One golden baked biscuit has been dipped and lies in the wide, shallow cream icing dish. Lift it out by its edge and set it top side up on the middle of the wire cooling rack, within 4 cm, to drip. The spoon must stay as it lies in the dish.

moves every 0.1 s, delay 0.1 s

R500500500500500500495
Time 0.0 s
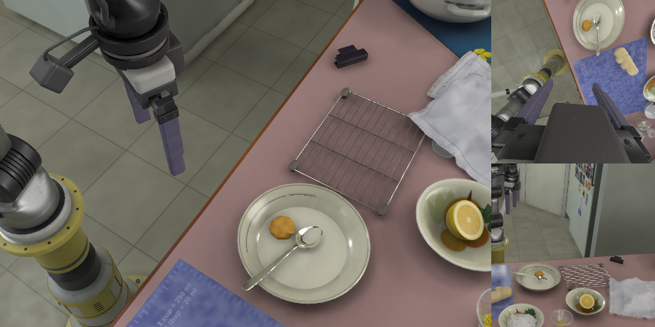C555 R475613337500600500554500416080e409571360

R504503501500503500500
R510508503500507500493
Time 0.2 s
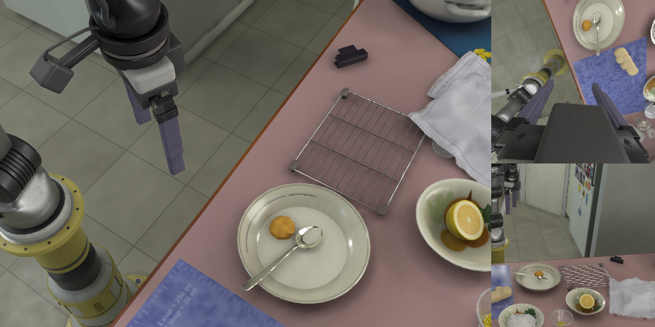C555 R476614337500600500552500415075e410571360

R517515505500512500500
R523520507500516500495
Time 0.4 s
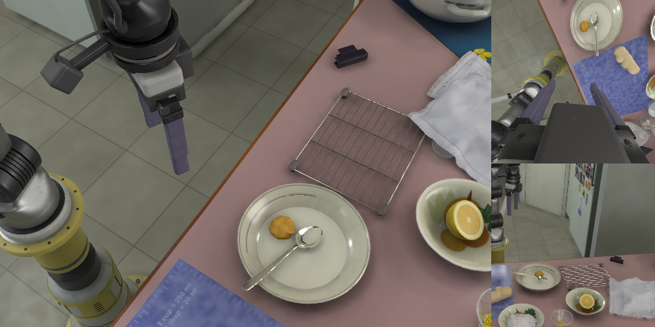C555 R478616338500600500547500412070e410571360

R526524508500518500500
R527526508500518500495
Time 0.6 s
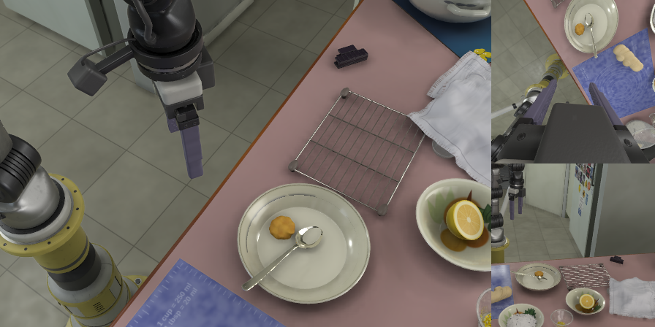C555 R485622340500600500532500405065e416572359

R526528508500518500500
R526528508500518499500
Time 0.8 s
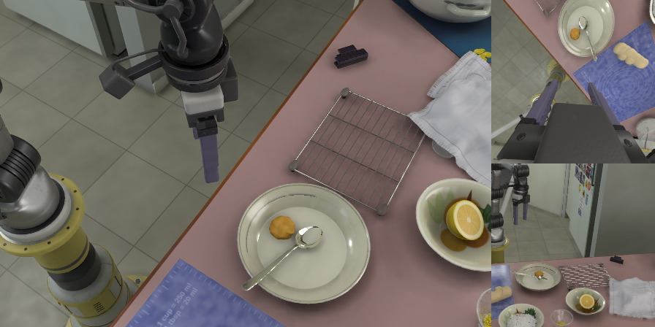C555 R489626341499600500522500403060e418573359

R525529507500518499500
R524530507500518500500
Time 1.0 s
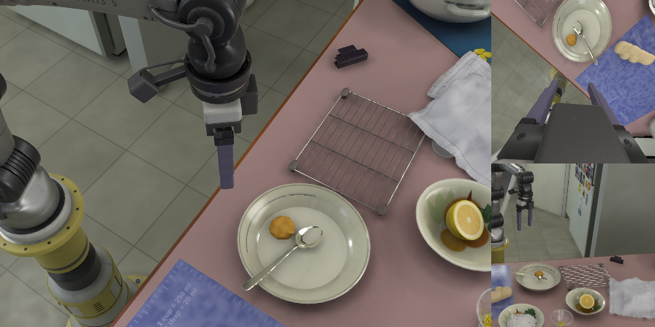C555 R495633343500600500509500400060e423574358

R523531507501518500500
R523531506500518499500
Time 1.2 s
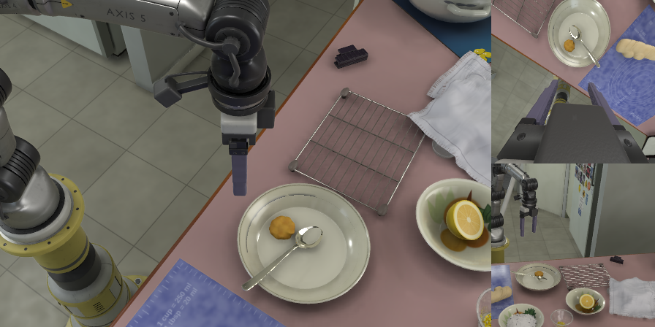C555 R502641345499600500492500400060e430576358

R521532506500518499500
R520533506500517500500
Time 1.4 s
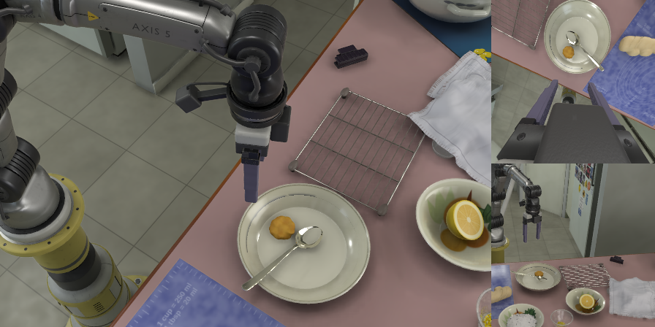C555 R506648346500600500478500402060e435578358

R518534506500517500500
R516535505500518499500
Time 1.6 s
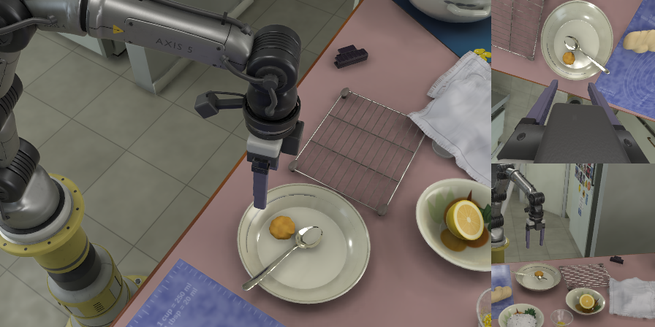C555 R510656348500600500466500406060e439580358

R514536504500518500500
R513536503500518500500
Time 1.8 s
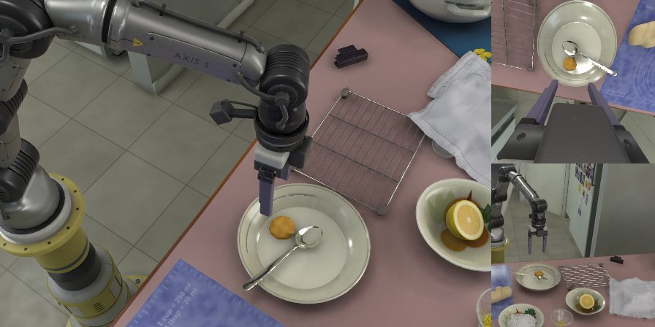C555 R513662348500600500456500410060e441582358

R510534503500517499500
R506531502500517499500
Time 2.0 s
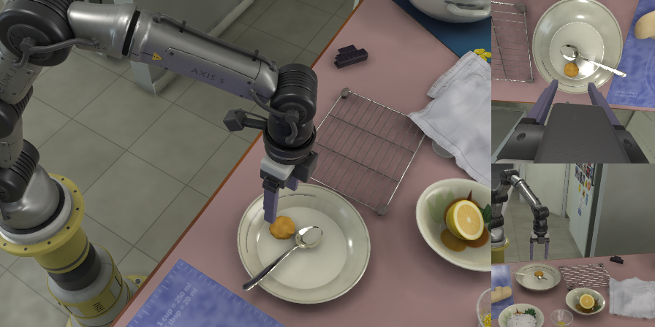C555 R515670349499600500444499417060e446584358

R503524501500514500500
R501516500500511500500
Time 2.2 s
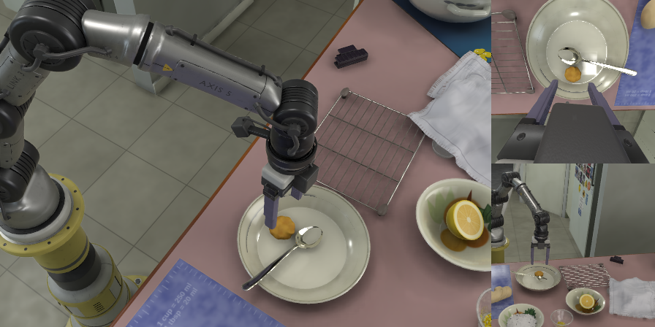C555 R517677349500600500433500426060e449587357

R500509500500507500500
R500504500
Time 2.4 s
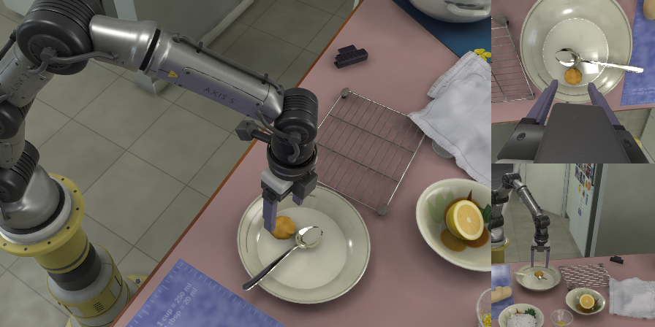C555 R516679349500600500429499429060e450587357

hold
hold
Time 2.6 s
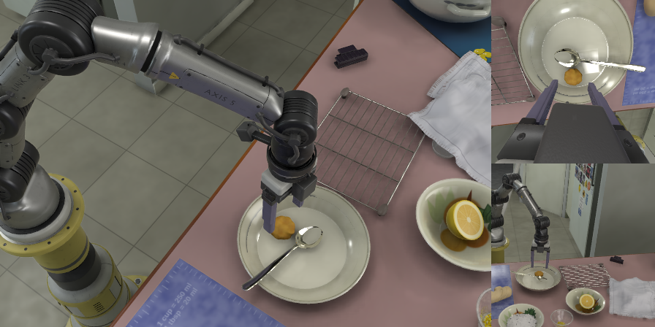C555 R517679349500600500428499430060e450588357

R500501500
R500506499
R500512499
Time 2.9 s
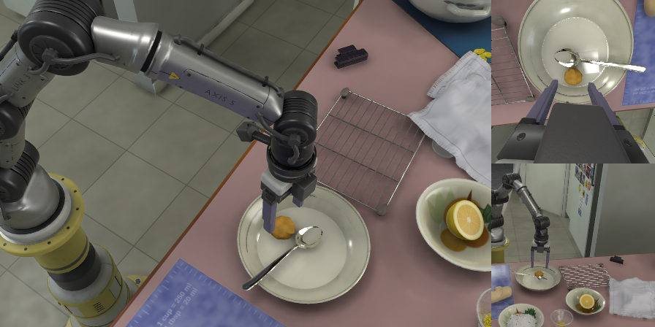C555 R517680349500600500429500430060e451588357

R500517499
R500520499500500500497
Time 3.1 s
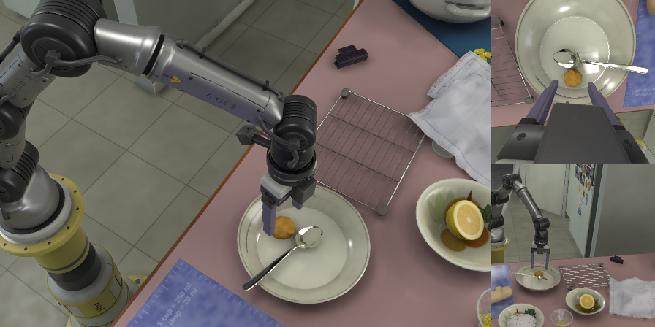C555 R517683349500600500429500430060e452589357

R499519499
R499515500500500500497
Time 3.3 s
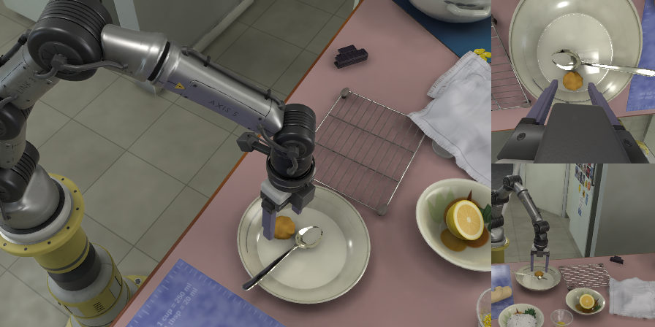C555 R517686349500600500429500430058e453590357

R500510500
R501506500
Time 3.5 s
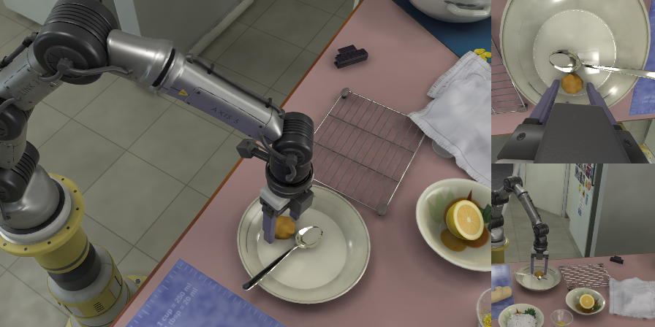C555 R516690349500600500429499430055e454591357

R501503500
hold
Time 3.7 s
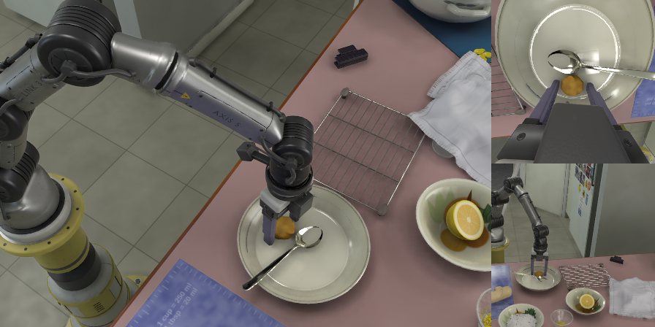C555 R516691349499600500429499430055e454591357

hold
R500500500500500500497
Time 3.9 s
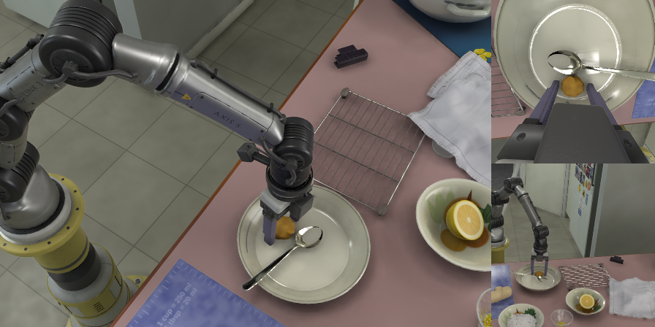C555 R517692349500600500429499430055e455592357

hold
R500500500500500500497
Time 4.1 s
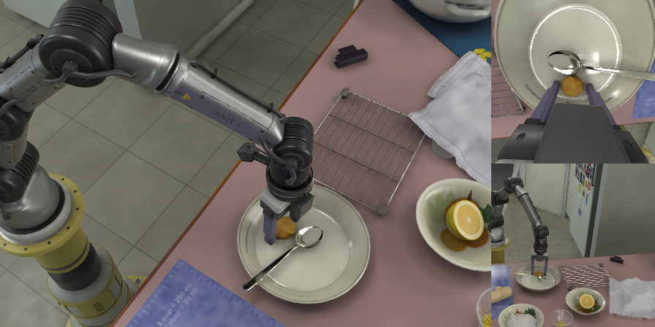C555 R517692349500600500429499430052e455592357

hold
R500499500500500500497
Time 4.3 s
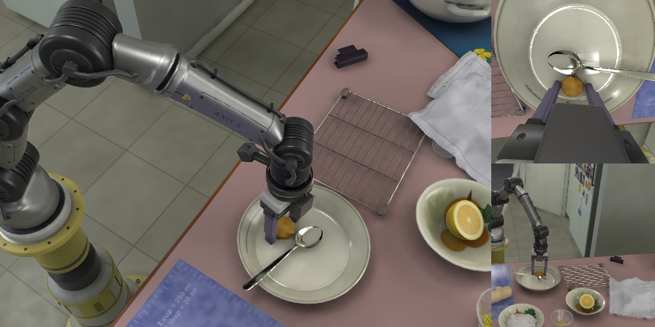C555 R517692349500600500429499430050e455592357

hold
R500500500500500499497
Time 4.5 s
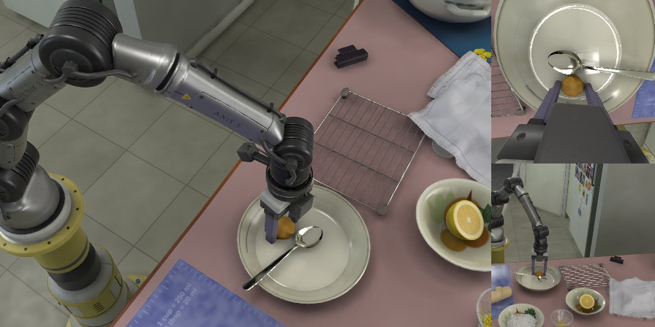C555 R517691349500600500429499430047e455592357

hold
R499500500500500500497
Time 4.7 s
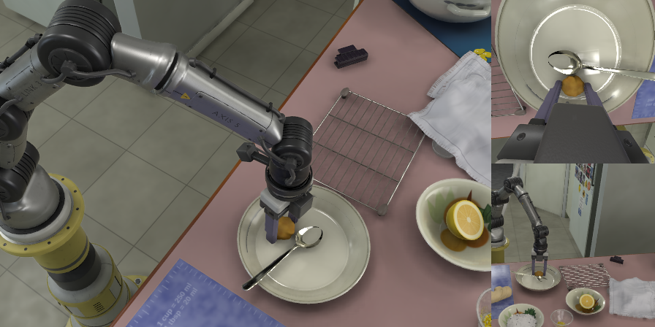C555 R517691349500600500429500430045e454591357

R500496500
R500491500
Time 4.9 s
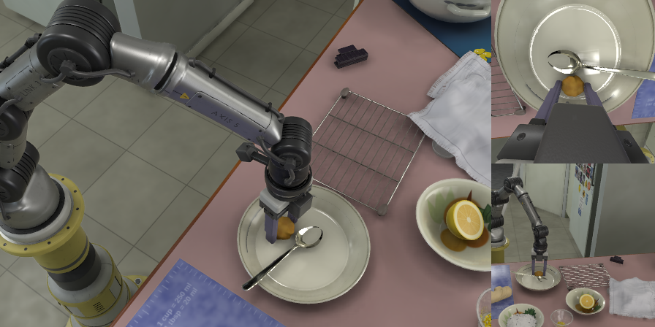C555 R516691349500600500429500430044e454591357

R500484500
R500478500
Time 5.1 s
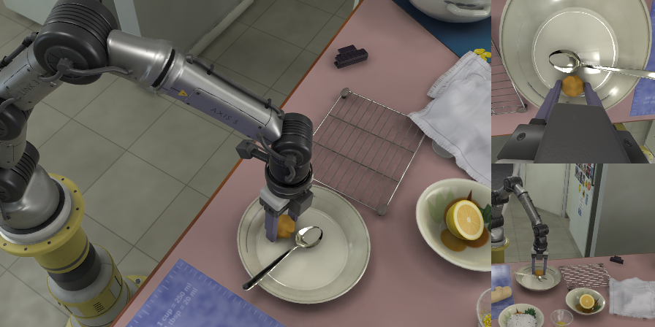C555 R516689349500600500429500430044e453591357

R500476500
R500477500
